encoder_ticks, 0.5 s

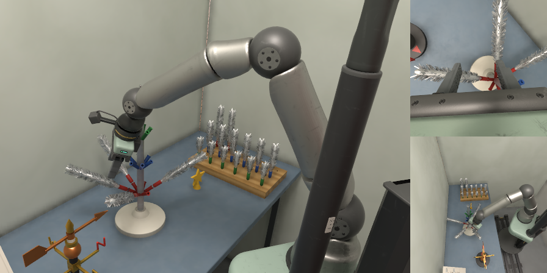R joints -53 25 -6 101 5 32 -39, 433 444 250, 26 28 -92, 96 -14 22, 58. Torso joints 547. Base. Camera -441 520 787, 83 -33 -45, -33 -94 8
1440,2331,1977,3195,2103,2412,1600,58,547,0,0,2048

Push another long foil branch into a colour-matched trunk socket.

1467,2150,1951,3388,2069,2433,1608,58,547,0,0,2048
